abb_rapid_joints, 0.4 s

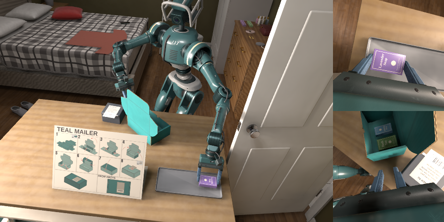R joints 73 17 -81 84 90 -65 -33, 468 78 124, -5 53 -85, 99 10 0, 28. L joints 31 69 -28 43 68 -55 15, 416 769 47, 29 32 -90, 74 -68 0, 84. Torso joints 426. Base. Camera 1018 1156 973, -49 -62 -61, -81 58 7
T_ROB_R: MoveAbsJ [72.6,16.6,-80.7,84.4,90.0,-64.7,-33.4], vmax, fine, tool0;
T_ROB_R: g_MoveTo 28.3;
T_ROB_L: MoveAbsJ [30.8,69.5,-27.7,43.4,67.9,-55.3,14.7], vmax, fine, tool0;
T_ROB_L: g_MoveTo 83.7;
Set_torso [425.8];
Set_base [0.0,0.0,0.0];

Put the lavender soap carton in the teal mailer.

T_ROB_R: MoveAbsJ [72.6,16.7,-80.7,84.6,89.9,-64.7,-33.3], vmax, fine, tool0;
T_ROB_L: MoveAbsJ [27.0,75.7,-27.8,65.9,64.7,-62.2,32.0], vmax, fine, tool0;
T_ROB_L: g_MoveTo 81.0;
Set_base [0.0,0.1,0.0];
